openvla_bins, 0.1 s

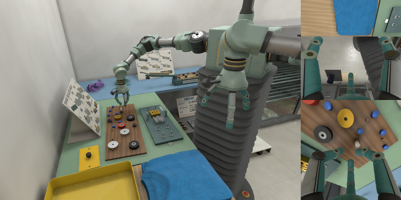R -189 22 1245, 4 89 46, -40 -41 82, 31, tips 0 -29 146, 19 11 145, -18 10 145. L 256 37 591, 4 89 46, -72 -29 63, 142, tips 0 82 147, 71 -41 147, -71 -41 147. Base. Camera 674, -4 -89 -46

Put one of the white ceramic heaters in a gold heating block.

126 131 130 128 128 128 37 128 131 127 124 125 126 132 125 126 128 128 128 128 128 128 255 128 128 128 128 128 128 128 128 128 128 128 128
